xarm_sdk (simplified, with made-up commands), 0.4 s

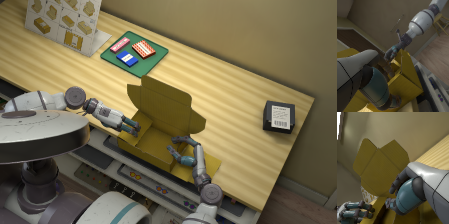R 606 -48 902, 2 100 -10, 98 0 19, 17, tips 27 43 152, 30 79 154, 7 82 154. L 587 149 881, 34 -43 -84, 0 89 -46, 51, tips 21 -21 153, 30 -96 155, 5 -90 154. Base. Camera -182 -436 2206, 55 29 -78, 50 -87 3
right.set_servo_cartesian([606.2, -47.7, 902.2, 117.0, -77.7, 152.5])
right.set_gripper_position(121)
right.move_thumb(26.9, 43.1, 152.2)
right.move_index(29.5, 78.9, 154.1)
right.move_middle(6.9, 81.9, 154.4)
left.set_servo_cartesian([586.7, 149.5, 881.2, -151.3, 17.8, -170.7])
left.set_gripper_position(366)
left.move_thumb(21.0, -21.2, 152.9)
left.move_index(29.8, -95.9, 154.7)
left.move_middle(5.4, -89.9, 154.1)
base.move(0.0, 0.0, 0.0)

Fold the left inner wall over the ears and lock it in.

right.set_servo_cartesian([605.9, -47.5, 894.7, 114.4, -78.4, 154.9])
right.set_gripper_position(162)
right.move_thumb(21.3, 37.3, 153.0)
right.move_index(29.5, 78.5, 154.0)
right.move_middle(5.9, 82.9, 154.7)
left.set_servo_cartesian([588.5, 150.6, 873.4, -160.4, 18.5, -173.3])
left.set_gripper_position(309)
left.move_thumb(21.2, -27.2, 152.9)
left.move_index(29.8, -91.9, 154.7)
left.move_middle(5.4, -88.9, 154.1)
base.move(-0.1, 0.0, 0.0)
